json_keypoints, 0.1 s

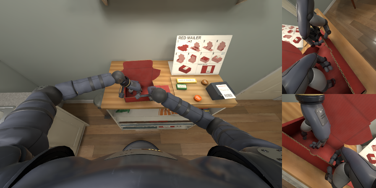R 456 -64 922, 0 0 -100, 100 8 0, 0, tips 17 41 105, 18 60 105, 6 45 66, -10 40 59, -22 40 53. L 509 46 900, 17 12 -98, -9 99 10, 25, tips 15 -26 125, 23 -65 124, 7 -67 125, -10 -41 65, -22 -39 60. Base. Head 0 57. Camera 114 0 1495, 55 0 -84, 0 -100 0
{"right": {"points": [455.9, -63.8, 1042.3, 446.5, -64.7, 922.2, 466.4, -63.2, 922.3], "thumb": [16.8, 40.7, 105.1], "index": [18.4, 60.3, 105.4], "middle": [5.9, 45.2, 66.2], "ring": [-9.9, 39.9, 58.6], "little": [-21.5, 40.1, 52.9]}, "left": {"points": [488.5, 32.6, 1017.5, 506.6, 68.7, 902.3, 510.5, 24.2, 897.7], "thumb": [14.6, -26.4, 124.7], "index": [23.3, -65.4, 124.3], "middle": [6.7, -67.2, 125.1], "ring": [-9.9, -40.7, 65.4], "little": [-21.5, -38.7, 59.6]}, "base": [0.0, 0.0, 0.000], "head": [-0.002, 0.998]}

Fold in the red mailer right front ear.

{"right": {"points": [460.0, -62.2, 1038.3, 449.9, -63.2, 918.4, 469.8, -61.5, 918.3], "thumb": [19.8, 48.7, 99.1], "index": [19.4, 56.3, 104.4], "middle": [5.9, 45.3, 64.0], "ring": [-10.0, 40.6, 57.1], "little": [-21.4, 40.6, 51.5]}, "left": {"points": [489.4, 31.1, 1001.3, 505.9, 76.9, 887.6, 511.1, 17.7, 880.2], "thumb": [14.5, -26.5, 124.7], "index": [27.4, -95.5, 126.3], "ring": [-10.0, -40.7, 64.9], "little": [-21.3, -38.7, 59.6]}}
